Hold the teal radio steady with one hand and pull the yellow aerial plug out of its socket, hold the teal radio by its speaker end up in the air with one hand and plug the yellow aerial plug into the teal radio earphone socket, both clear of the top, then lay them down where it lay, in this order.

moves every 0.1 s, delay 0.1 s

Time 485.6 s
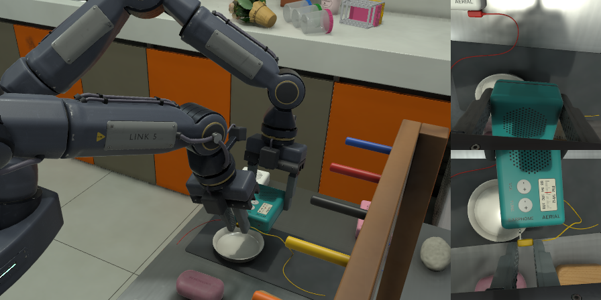C529 R507629410529594516588480456017e430551354 L522632434491598481589500455070e461533457

R498499500
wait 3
R499499499
R499499498501500499500
R499499499
R499498500
R499498502
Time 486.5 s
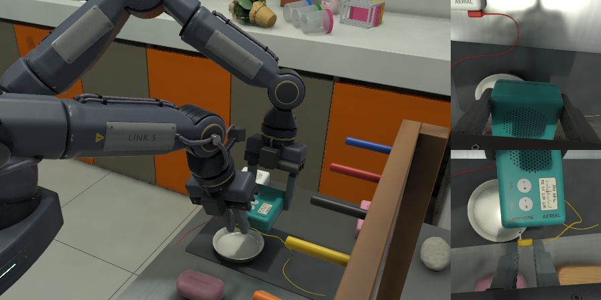C529 R507629410530594516587480456017e430551354 L522632434491598481589500455070e461533457

R500499503
R501499505
R502499506501501499500
R503499508502501499500
R503499509502501499500
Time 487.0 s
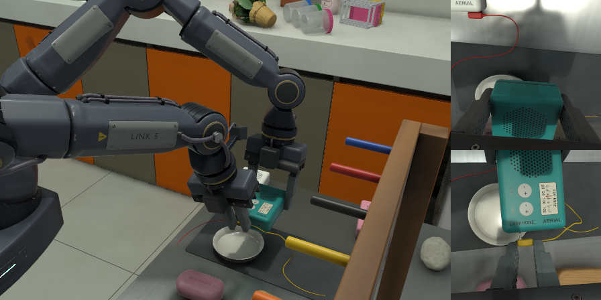C529 R507629411530594516587480455017e430552355 L522632434491598481589500455070e461533457

R503499509502501499500
R503498510502501498500
R503498508502501498500
hold
hold
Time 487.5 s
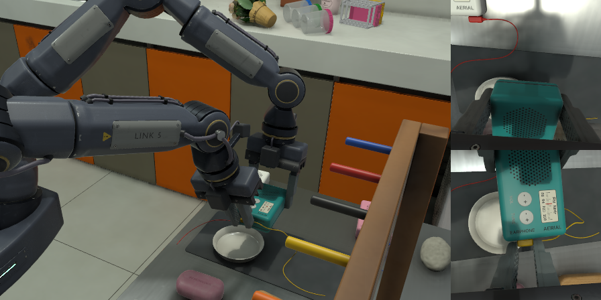C529 R509629414531594516586480454017e431554358 L523632435492598482589499455070e461533457

R500498503501499499500
R499498500
R497498496500500500500
R496498495
R497499496499500500500
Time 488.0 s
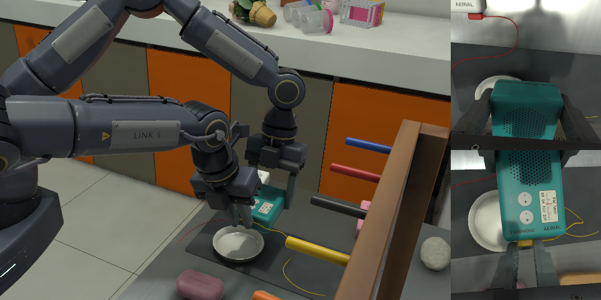C529 R508629413530594516587480454017e430553357 L522632434491598481589500455070e461533457

hold
R498499498
hold
hold
R498499499500500500513
hold
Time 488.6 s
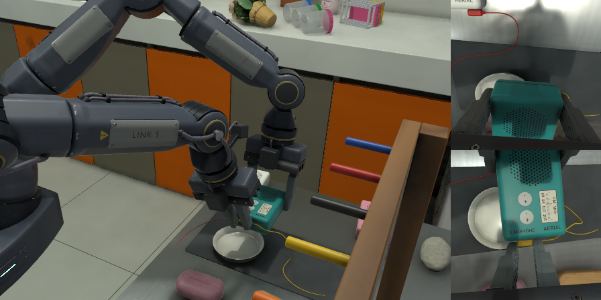C529 R508629413531594516587479455017e430552357 L522632434491598481589500455070e461533457

hold
hold
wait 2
R499498500
R498495499
R497490497 L500498501
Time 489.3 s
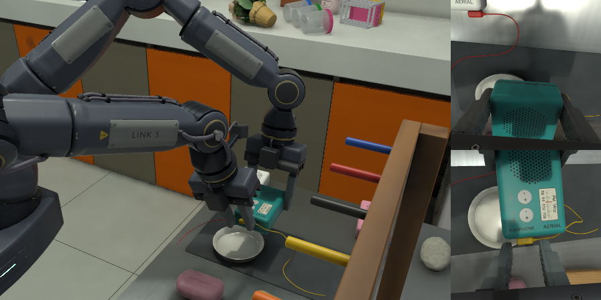C529 R508629412530594516587479455030e430552357 L522632434491598481589500455070e461533457

R495486492 L506498507
R493485488 L515498516
R492485485 L527499529
R491487484 L536500538
R492490486 L538504542
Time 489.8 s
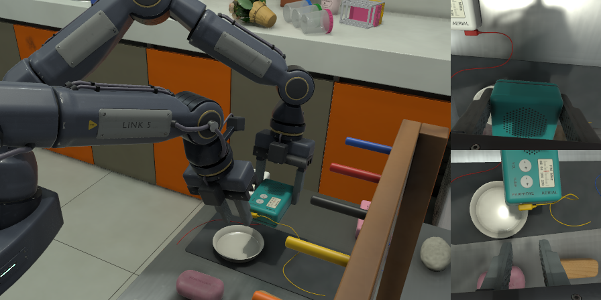C529 R506623408531594516587479455030e428546352 L528632440491598481589500455070e464538459

R493493489 L537509541
R495495493 L532523534
L525540527
L515544516
L505535507
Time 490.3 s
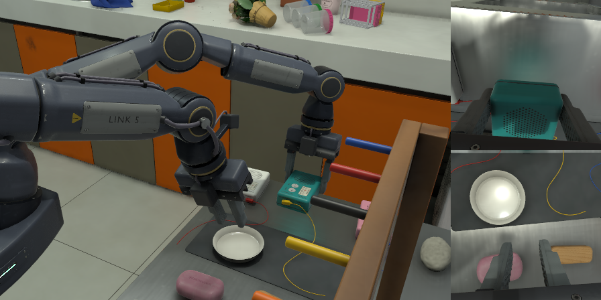C529 R503620403531594516587479455030e426542347 L546641459490598481589500455070e476564460

L500518500
L498508499500500499522
L498503499
hold
hold
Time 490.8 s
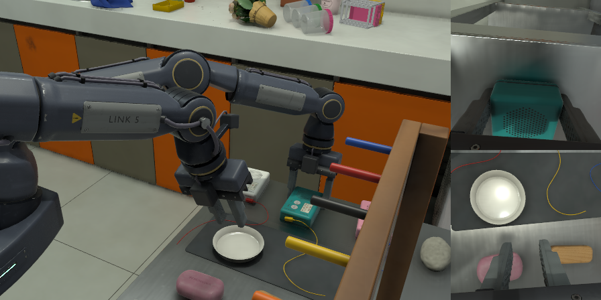C529 R503620403530594516587479455030e426542348 L548652461491598481589499455074e478574459

hold
hold
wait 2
L499493501
L500485502
L501473504
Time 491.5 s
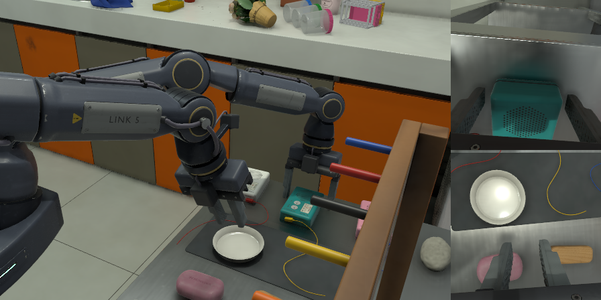C529 R503620404530594516587479455030e426542348 L548651462491598481589499455092e478574459

L501465505
L501462506
L501466505
L500476504
L499485502
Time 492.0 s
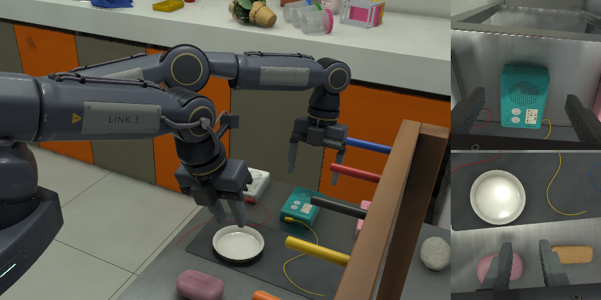C529 R503620403530594516587479455030e426542348 L550635464491598481589499455092e478571458

L498493501
hold
hold
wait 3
L497499499
hold
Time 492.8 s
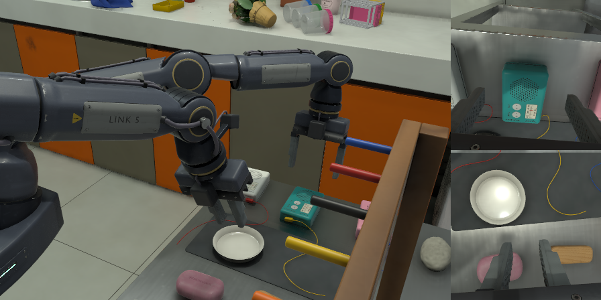C529 R503620404530594516587479455030e426542348 L550633465491598481589499455092e479573457

hold
hold
hold
hold
hold
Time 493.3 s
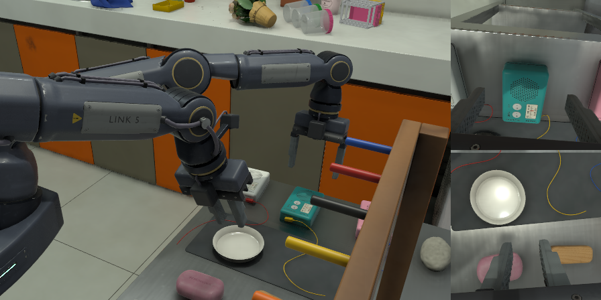C529 R503620403530594516587479455030e426542348 L550633465491598481589499455092e478573457

hold
hold
hold
hold
hold
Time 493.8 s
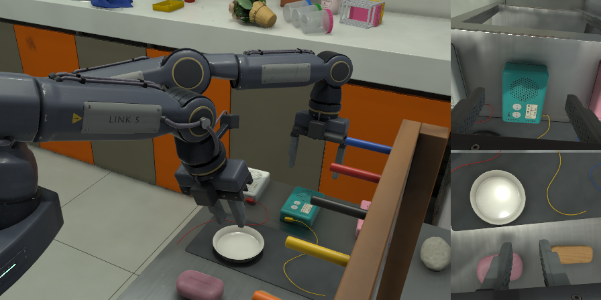C529 R503620404530594516587479455030e426542348 L550633465491598481589499455092e478573457

done
